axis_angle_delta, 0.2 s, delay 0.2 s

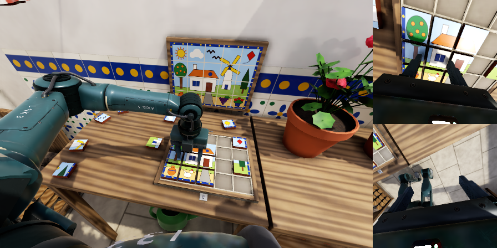R 303 -286 1081, 0 0 -100, 0 -100 0, 110. L 430 150 845, 1 1 -100, 19 -98 0, 61. Base. Head 22 41. Camera 107 31 1296, 70 28 -66, 37 -93 0

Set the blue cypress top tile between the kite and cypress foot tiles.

right position: 0.0 0.0 0.0
left position: -3.9 8.2 1.1; rotation: 0.02 -0.07 1.00 0.8
base: 0.0 0.0 0.0
